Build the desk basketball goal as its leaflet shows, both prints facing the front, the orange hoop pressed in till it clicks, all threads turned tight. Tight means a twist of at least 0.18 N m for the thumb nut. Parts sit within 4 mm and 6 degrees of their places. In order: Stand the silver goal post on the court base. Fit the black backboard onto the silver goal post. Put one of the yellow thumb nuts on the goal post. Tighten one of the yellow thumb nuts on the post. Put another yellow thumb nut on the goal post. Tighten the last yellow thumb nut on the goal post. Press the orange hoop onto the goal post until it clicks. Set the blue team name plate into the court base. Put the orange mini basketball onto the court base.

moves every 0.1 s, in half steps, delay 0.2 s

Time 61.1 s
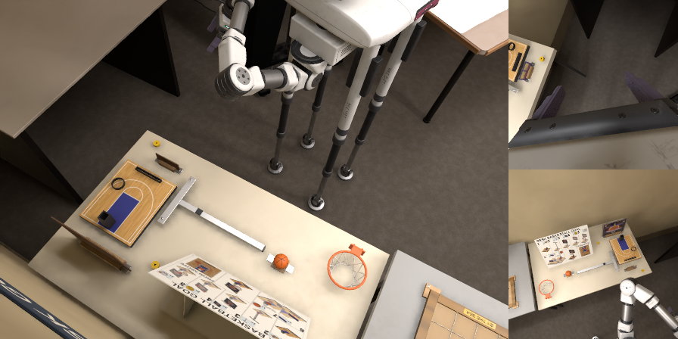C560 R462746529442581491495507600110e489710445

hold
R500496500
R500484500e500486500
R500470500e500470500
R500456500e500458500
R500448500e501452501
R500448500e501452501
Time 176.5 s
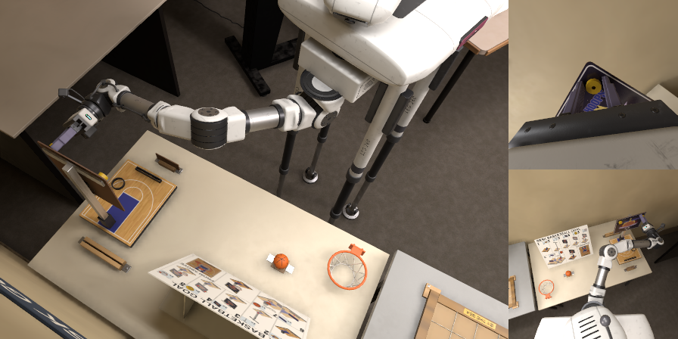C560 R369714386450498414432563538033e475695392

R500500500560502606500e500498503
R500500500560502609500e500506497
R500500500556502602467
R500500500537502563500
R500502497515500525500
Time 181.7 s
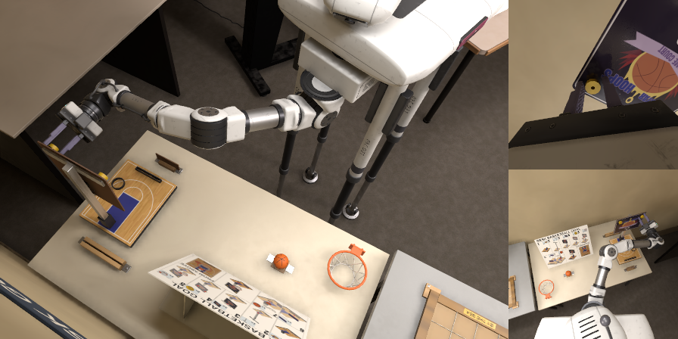C560 R369715386450498413554578467033e475695392

R500502500560502606500e500504497
R500500500559502608500e500500500
R500500500560502609500e500500500
R500500500561502608500e501496501
R500500500561502608500e500494503
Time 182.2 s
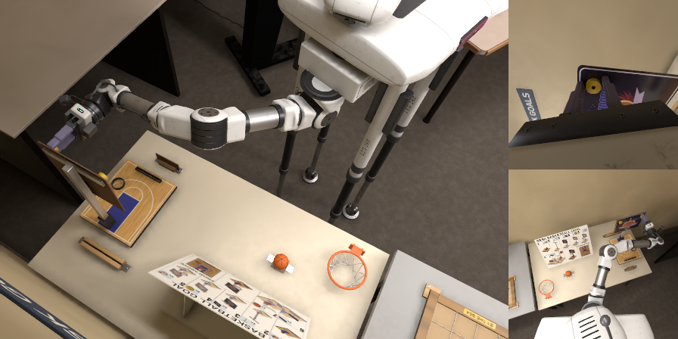C560 R369714386450497414462591519033e475695392

R499500501560502609500e500496503
R500500500560502609500e499500501
R500500500560502606500e501502499
R500500500560502606500e501502499
R500500500557502601467
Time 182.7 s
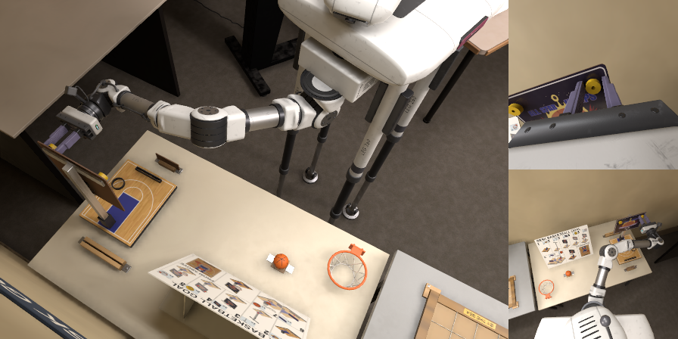C560 R369714387450497414414501550033e475695393

R500500500535502565500
R500502497514500526500
hold
hold
hold
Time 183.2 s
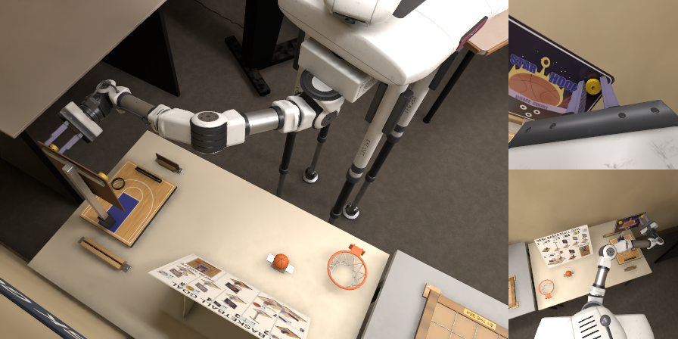C560 R369714386450496414439431538025e474698391

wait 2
R501500501475498456500
R500500503451498412500e504456522
R500500503440498394500
R500500503440498394500
R500500503440496394500
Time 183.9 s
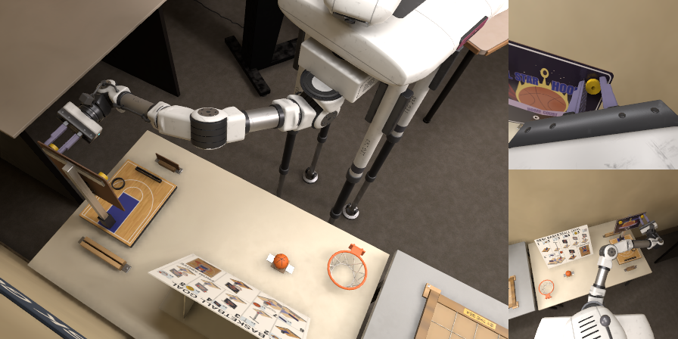C560 R369714386449496414422459547025e475694393

R500500503439496392500e501478520
R500500503439496392500e501488511
R501500501439498392500e500492506
R501500501439496392500e500498503
R501500501439496392500e499506499
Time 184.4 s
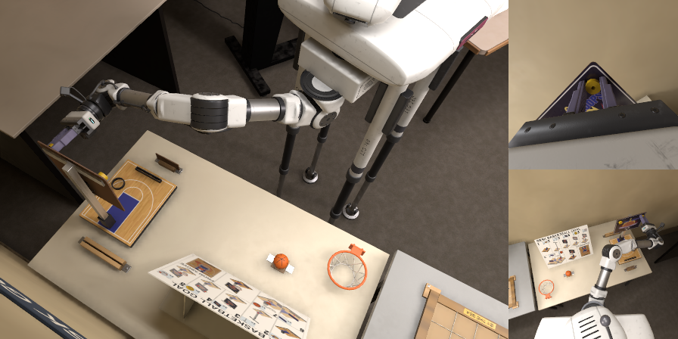C560 R369715386449497414433564538025e475686398

R501500501439496392500e499504499
R501500501439498392500e499498504
R501500501439498392500e499498504
R500500503439498392500e499502501
R500498503439496392500e497504500
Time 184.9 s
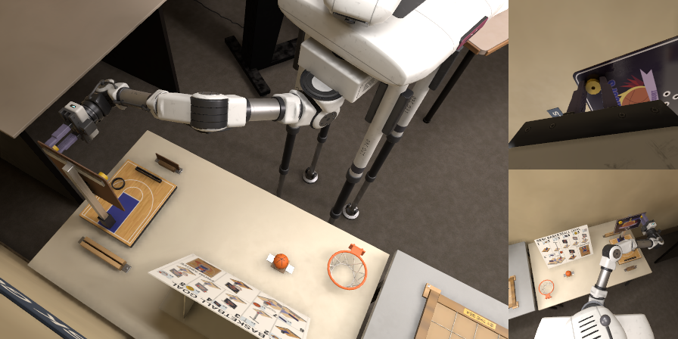C560 R369715386449498414520597486025e475686399

R501498501439496392500e497502503
R501498501439496392500e500500503
R501498501439498392500e499502501
R500498503439496392500e497506500
R500498503439496392500e499500504
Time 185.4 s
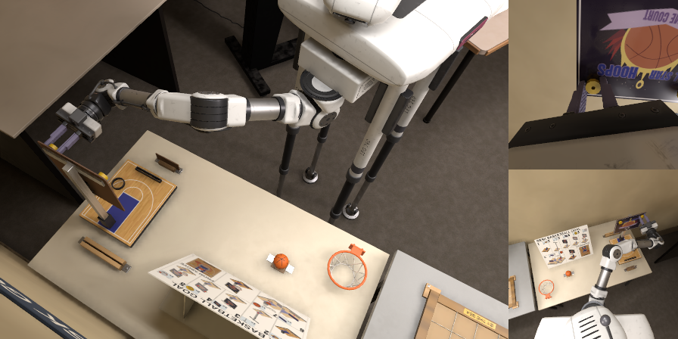C560 R369715386450498414584520450025e475686399

R500498503439496392500e497502503
R503498503439498392500e499500501
R501498501440498394500e499494507
R500498503442498401510
R502498504463498437508
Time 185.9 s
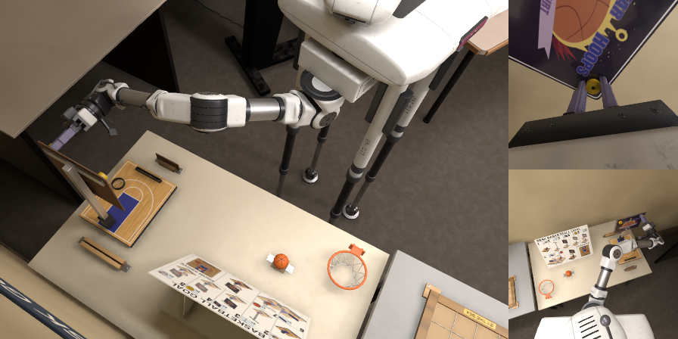C560 R369715386450498413554421471025e475686399

R502498504485498475500
hold
hold
hold
R499500499505500507500
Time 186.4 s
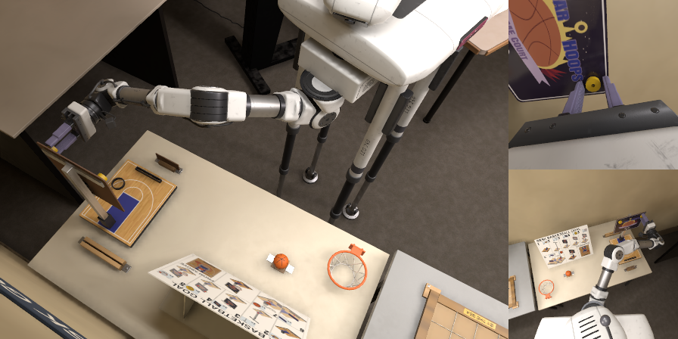C560 R369714387450497413510401498035e475683401

R499500499525500544500
R500500497546502583500
R501502496558502602500e498536466
R501502496560502606500
R501502499561502608500
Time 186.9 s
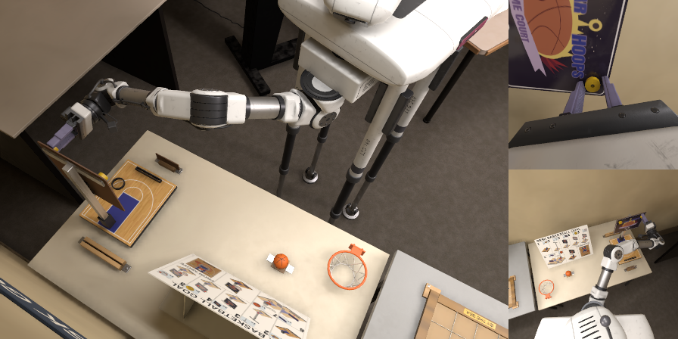C560 R369714387450497413539410481033e475686400

R500500500560502609500e499530480
R501500499560502609500e499522486
R500500500560502606500e500508494
R500500500560502606500e501500499
R499498501560502609500e501500499
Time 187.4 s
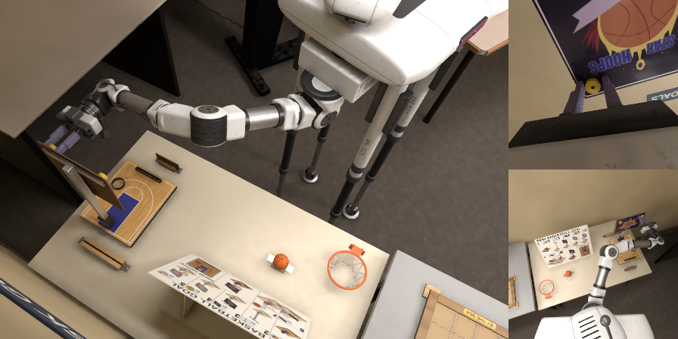C560 R369714386450498413587500450033e474694393

R499500501560502609500e501500499
R499500499561502608500e501498499
R500500500560502606500e501500499
R500500500559502608500e503502497
R500500500560502609500e501500499
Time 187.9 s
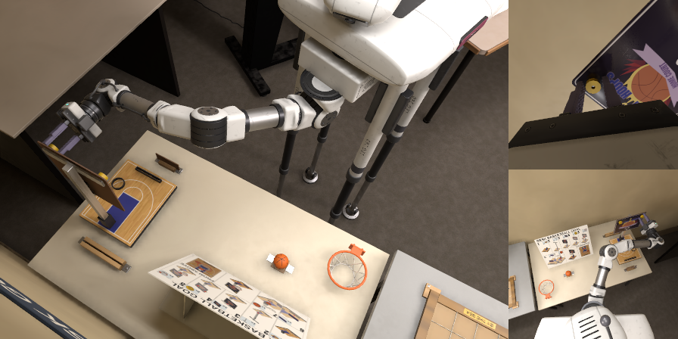C560 R369714386450498413537590476033e475695393

R500500500561504608500e501496499
R500500500561504608500e501498499
R500500500561502608500e500500500
R500500500561502608500e497504500
R500500500560502609500e499500501
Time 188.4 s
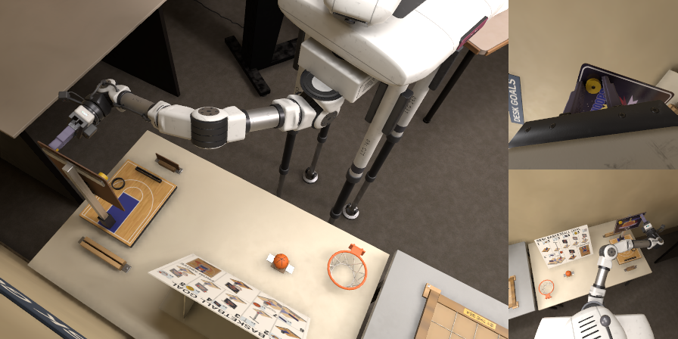C560 R369714387449498414446579530033e475695392

R500500500561502608500e499500501
R500500500561502608500e499496504
R500500500560502606500e499502501
R500500500555502599467e500506497
R501500499537500563500
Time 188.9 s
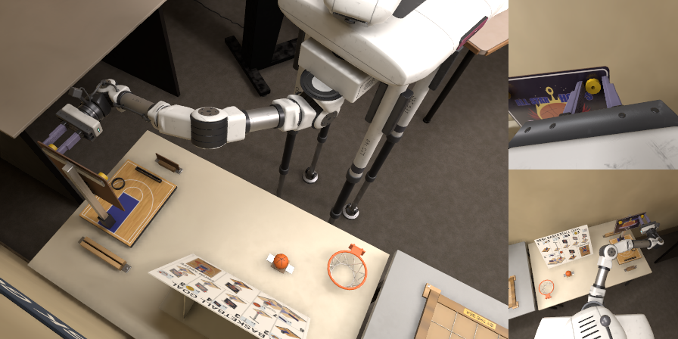C560 R369714386449497414416479550033e475695392

R501500499515500525500
R500500500
hold
hold
hold
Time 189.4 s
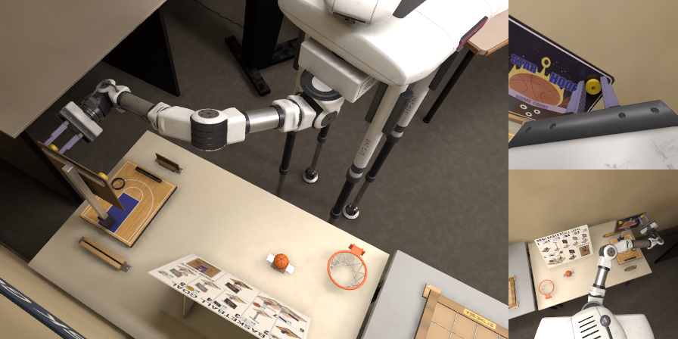C560 R369714386450497414439431538025e475696392

hold
R500500500476498459500
R499500501451498414500
R500500503440498394500
R500500503439498392500e503456530
R500500503439498392500
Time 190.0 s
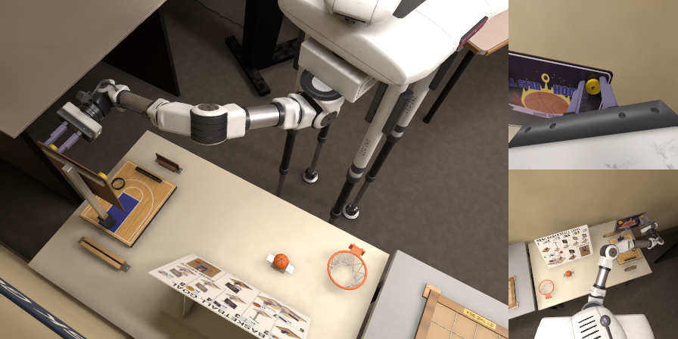C560 R369714386450497414418469549024e475693394

R500502503439498392500e502480515
R501502501440498394500e501496501
R501500501440496394500e501502499
R501500501439496392500e500498503
R501500501439496392500e499500501
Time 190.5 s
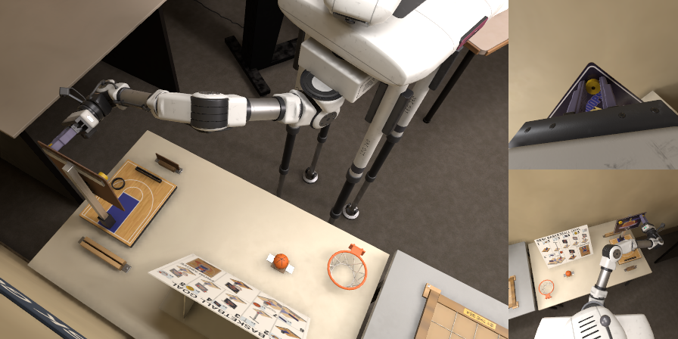C560 R369714386449497414439572534024e475686398

R501500501439496392500e499504499
R501500501439496392500e499506499
R501500501439498392500e499498504
R501498501439498392500e500498503
R501498501439498392500e499504499
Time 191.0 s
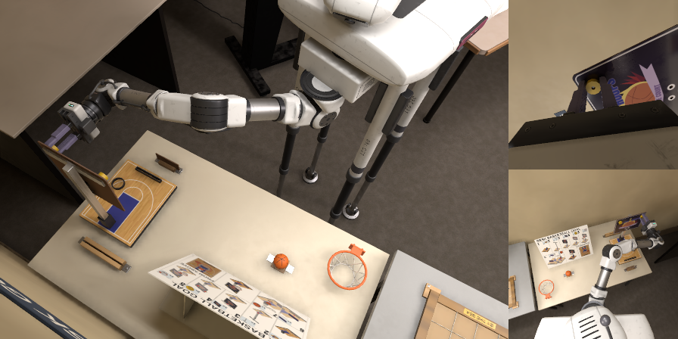C560 R369715386450498414529594481024e475686398

R501498501439498392500e499502499
R500498503439496392500e497498506
R500498503439496392500e497500506
R500498503439498392500e499504499
R500498503439498392500e500504497
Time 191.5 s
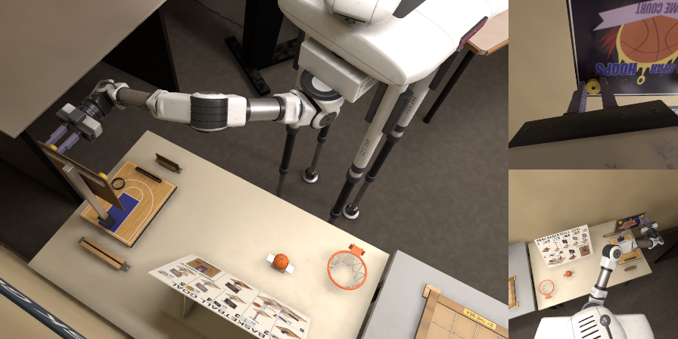C560 R369715386450498413586509450024e475686399

R500498503439498392500e499498504
R500498503439498392500e500496506
R500498503439498392500e499500501
R500498503442498401510e499498504
R500498503463498437509
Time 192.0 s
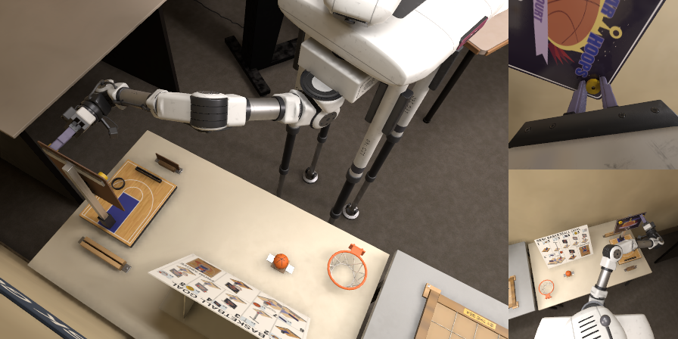C560 R369715386450498413546414476024e475686399

R500498503485498475500
hold
hold
R501500499
R501500499505500507500
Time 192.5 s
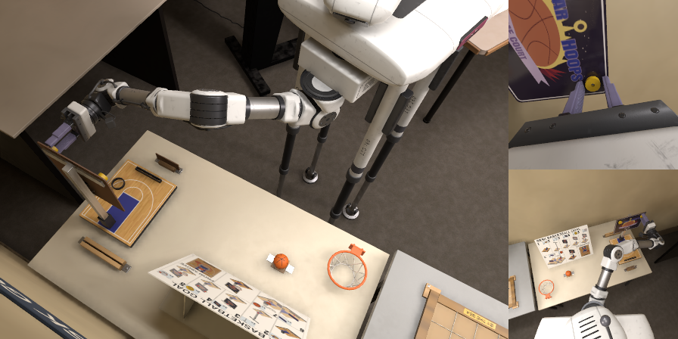C560 R369714387450497413510401498033e475685400

R501500499525502544500
R501502499546502583500
R500502497558502602500
R500502497561502608500e497542470
R499500499561502608500
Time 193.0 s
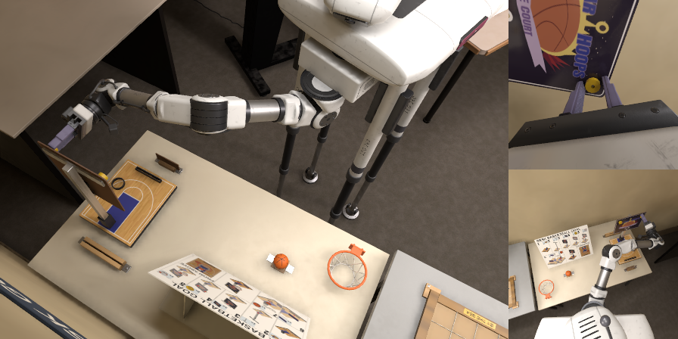C560 R369714387450497413547415476033e475687398

R500500500561502608500e499526483
R500500500560502609500e501504496
R500498500559502608500e501494501
R500500500559502608500e501500499
R500500500561502608500e501504496
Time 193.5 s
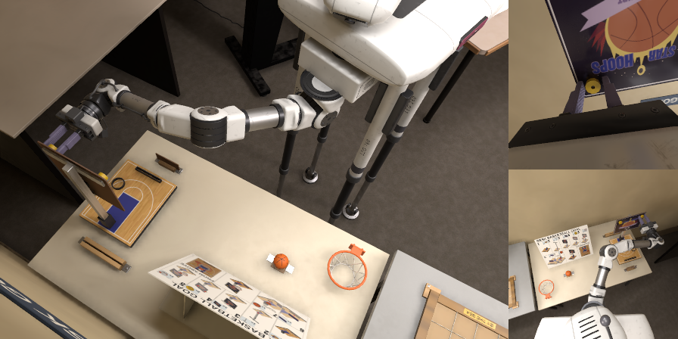C560 R369715386450498413586511450033e474695393

R500502500561502608500e503500497
R500500500561502608500e501498499
R500498500560502609500e501500499
R500500500560502609500e501500499
R500500500560502606500e501500499
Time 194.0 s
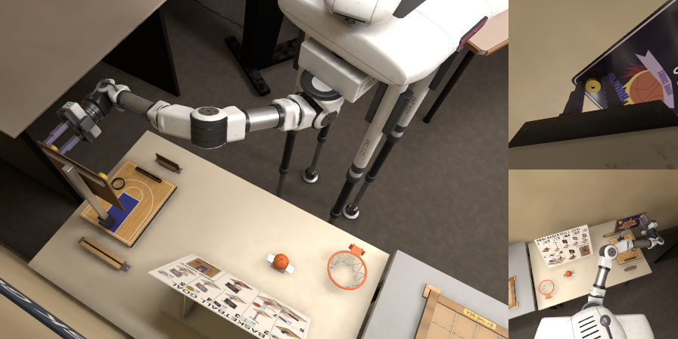C560 R369714386450498414528594482033e475695392

R500500500560502606500e501500499
R500500500560502609500e500500500
R500500500560502609500e500498500
R499500501561502608500e499500501
R500500500561502608500e500496503
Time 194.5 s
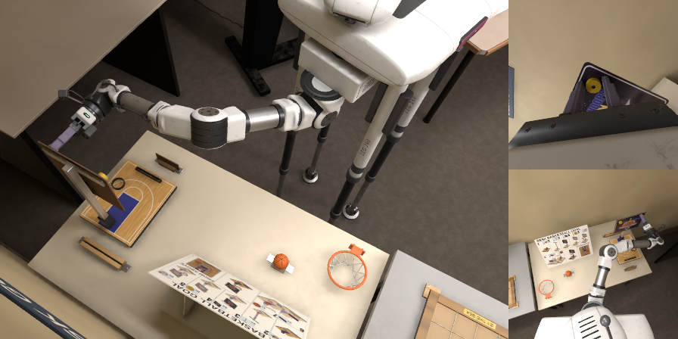C560 R369714386450497414438571534033e475695392

R500500500559502608500e500502500
R500498500559502608500e499506499
R500502500561502608500e500506497
R501502499557502601467
R501500499535502565500
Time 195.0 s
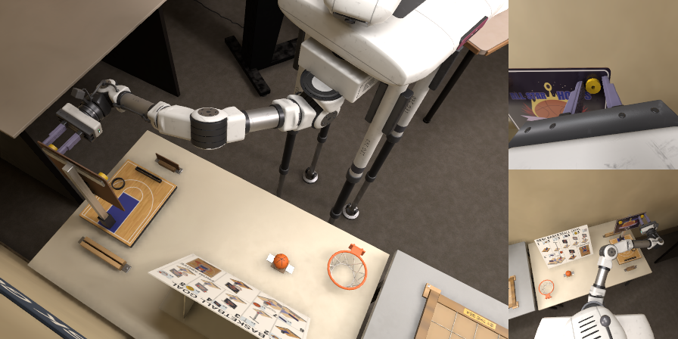C560 R369714387450497414419468549033e475695392

R500502497515500525500
hold
R499500501500500500500
hold
hold
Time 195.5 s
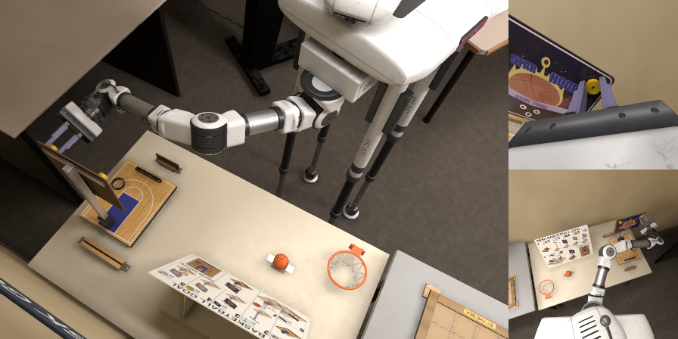C560 R369714386450497414439430538023e474698391

hold
R500500503475500456500
R500500503449498413500
R500500503440498394500e501452528
R500500503440498394500
R500500503439498392500
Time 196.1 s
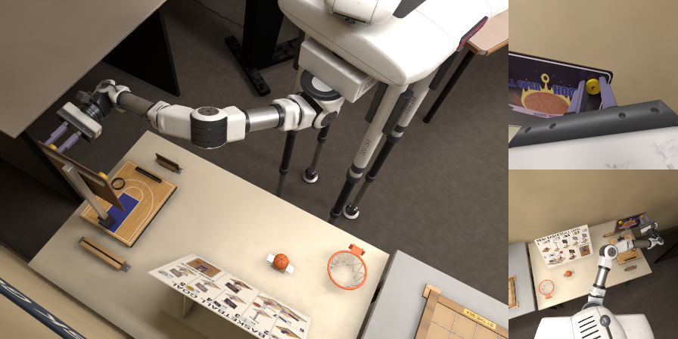C560 R369714386450497414418469549023e475695392

R501500501439498392500
R501500501439498392500e502480515
R501500501439496392500e500496506
R501500501439496392500e499504499
R501500501437496391500e500506497
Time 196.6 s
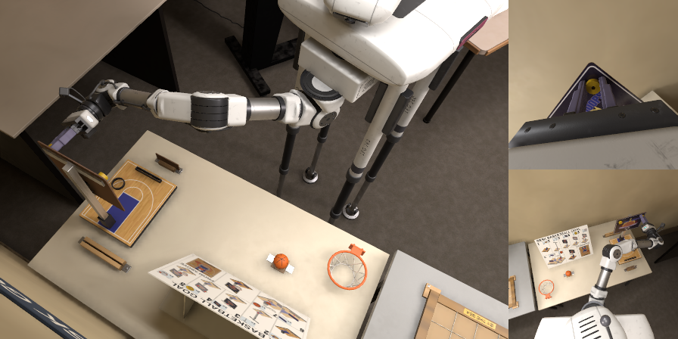C560 R369714386449497414439572534023e475685399

R501500501437498391500e499500501
R500500500508500512500e500500500
hold
hold
hold
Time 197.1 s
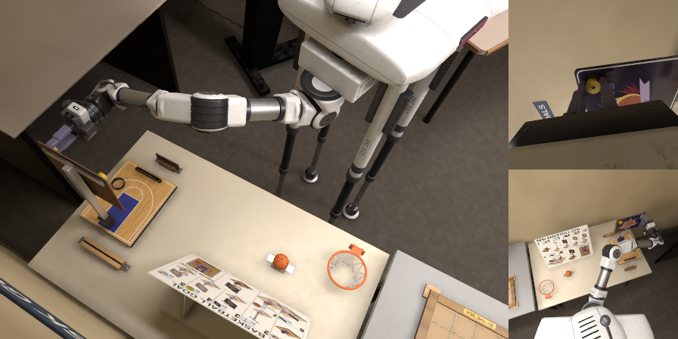C560 R369715386449498414482598508023e475686398

hold
R499498501494500492500
R499498501486500479500e500504497
R501498501483500471500
R503498500483500471500e501500496
R503498500489500479500
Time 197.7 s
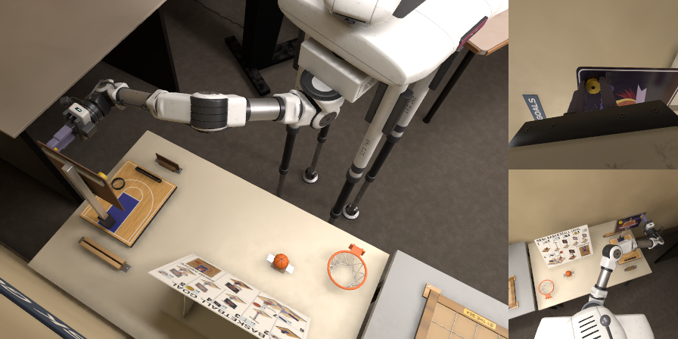C560 R369715386449498414481598508023e475686398

hold
hold
R501498501497500497517
hold
hold
hold
